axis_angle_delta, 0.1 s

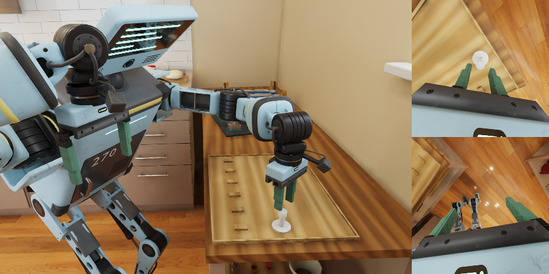R 378 -261 296, 0 0 -100, 0 -100 0, 110. L 650 54 96, 1 1 -100, -32 -95 -1, 39. Base. Camera 784 -570 549, -46 79 -40, 87 50 -2

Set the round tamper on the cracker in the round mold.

right position: 0.0 0.0 0.0
left position: 0.0 0.0 -2.6; rotation: -0.97 -0.11 0.23 0.1; gripper: 3.3
base: 0.0 0.0 0.0
